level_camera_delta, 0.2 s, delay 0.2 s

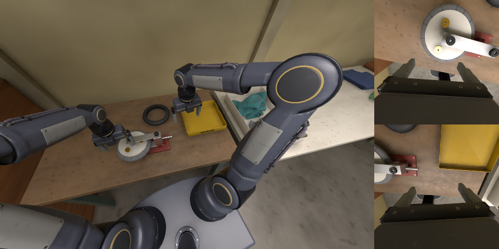R -1 474 397, 0 100 0, 92 0 38, 110. L -320 537 273, 0 100 0, 92 0 38, 110. Base. Camera 1508, 0 80 59, 100 0 0

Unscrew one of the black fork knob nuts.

R502500501500500500500 L502500500500500500500 B504510498
